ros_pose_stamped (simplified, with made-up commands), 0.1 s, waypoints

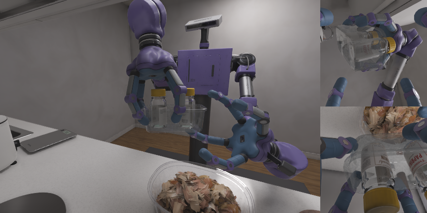R 805 -97 256, 24 17 -96, 48 83 27, 89, tips 0 -46 179, 71 -2 179, -1 62 178, -40 -1 178. L 774 36 246, 31 -81 50, 53 58 61, 159, tips 0 90 179, 89 0 179, 0 -89 179, -90 0 179. Camera 1155 16 380, -93 -28 -25, -29 96 -1
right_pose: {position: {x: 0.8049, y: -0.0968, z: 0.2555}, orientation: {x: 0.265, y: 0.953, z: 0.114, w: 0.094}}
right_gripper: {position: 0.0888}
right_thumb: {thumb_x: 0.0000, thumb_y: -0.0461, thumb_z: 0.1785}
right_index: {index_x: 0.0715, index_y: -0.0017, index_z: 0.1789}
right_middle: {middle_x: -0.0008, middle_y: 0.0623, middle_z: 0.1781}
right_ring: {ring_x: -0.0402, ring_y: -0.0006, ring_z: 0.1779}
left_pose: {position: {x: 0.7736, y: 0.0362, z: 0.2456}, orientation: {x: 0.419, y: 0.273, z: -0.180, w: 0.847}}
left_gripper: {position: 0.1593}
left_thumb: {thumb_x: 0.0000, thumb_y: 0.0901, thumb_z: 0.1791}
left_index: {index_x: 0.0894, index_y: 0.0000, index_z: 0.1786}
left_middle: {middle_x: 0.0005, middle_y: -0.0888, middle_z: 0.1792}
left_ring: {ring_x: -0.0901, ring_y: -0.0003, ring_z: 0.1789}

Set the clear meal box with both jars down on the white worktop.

right_pose: {position: {x: 0.7858, y: -0.1652, z: 0.2133}, orientation: {x: 0.365, y: 0.920, z: 0.103, w: 0.100}}
right_gripper: {position: 0.0751}
right_thumb: {thumb_x: 0.0000, thumb_y: -0.0380, thumb_z: 0.1760}
right_index: {index_x: 0.0601, index_y: -0.0002, index_z: 0.1779}
right_middle: {middle_x: 0.0007, middle_y: 0.0554, middle_z: 0.1774}
right_ring: {ring_x: -0.0292, ring_y: -0.0065, ring_z: 0.1739}
left_pose: {position: {x: 0.7620, y: 0.0658, z: 0.2457}, orientation: {x: 0.425, y: 0.270, z: -0.176, w: 0.846}}
left_gripper: {position: 0.1595}
left_thumb: {thumb_x: 0.0000, thumb_y: 0.0899, thumb_z: 0.1791}
left_index: {index_x: 0.0895, index_y: 0.0000, index_z: 0.1785}
left_middle: {middle_x: 0.0005, middle_y: -0.0891, middle_z: 0.1792}
left_ring: {ring_x: -0.0897, ring_y: -0.0004, ring_z: 0.1790}
